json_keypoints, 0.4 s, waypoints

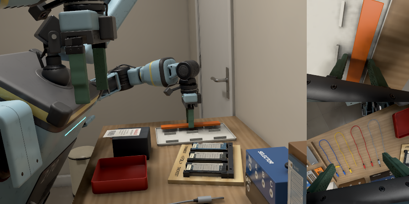R 319 -291 302, 0 0 -100, 0 100 0, 110. L 479 442 31, 0 0 -100, -12 99 0, 46. Base. Camera 470 -818 385, -10 97 -20, 99 9 -7
{"right": {"points": [318.6, -291.4, 421.8, 318.7, -356.4, 301.8, 318.7, -226.4, 301.8]}, "left": {"points": [479.3, 442.8, 150.6, 474.8, 475.3, 30.5, 482.5, 409.5, 30.6]}, "base": [0.0, 0.0, 0.000]}

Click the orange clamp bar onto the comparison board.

{"left": {"points": [479.1, 442.2, 150.9, 476.9, 455.5, 30.9, 479.7, 429.4, 30.8]}, "base": [0.0, -0.2, 0.000]}
